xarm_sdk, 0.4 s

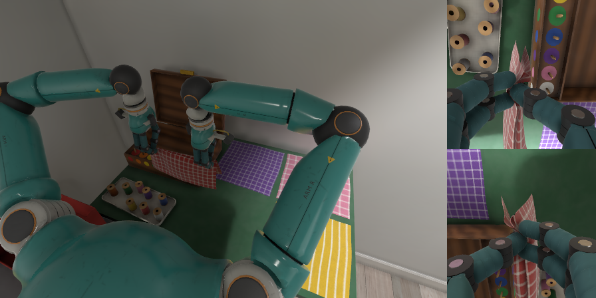R 401 -41 1004, 9 0 -100, -99 8 -9, 0, tips 0 -4 143, 12 6 146, -12 3 144. L 417 150 1007, 10 0 -99, 99 -9 10, 0, tips 0 -2 143, 12 -13 145, -12 -14 145. Base. Camera -30 -226 1479, 70 22 -68, 28 -96 -3
right.set_servo_cartesian([400.5, -40.8, 1004.2, -174.9, 0.2, -94.7])
right.set_gripper_position(0)
right.move_thumb(0.0, -4.0, 142.8)
right.move_index(11.5, 5.8, 145.7)
right.move_middle(-11.5, 3.2, 144.0)
left.set_servo_cartesian([417.1, 150.2, 1006.8, 174.2, -0.6, 84.9])
left.set_gripper_position(0)
left.move_thumb(0.0, -1.9, 142.8)
left.move_index(11.5, -13.3, 144.8)
left.move_middle(-11.5, -13.5, 145.5)
base.move(0.0, 0.0, 0.0)

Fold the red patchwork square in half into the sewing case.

right.set_servo_cartesian([404.9, -40.7, 1001.7, -175.3, -0.2, -94.7])
right.move_thumb(0.0, 15.9, 130.2)
right.move_index(11.5, -12.8, 136.3)
right.move_middle(-11.5, -11.6, 136.1)
left.set_servo_cartesian([421.7, 150.5, 1004.7, 174.5, -0.5, 84.9])
left.move_thumb(0.0, -22.7, 128.7)
left.move_index(11.5, 3.7, 137.5)
left.move_middle(-11.5, 6.0, 137.0)
base.move(41.6, 0.2, 2.4)
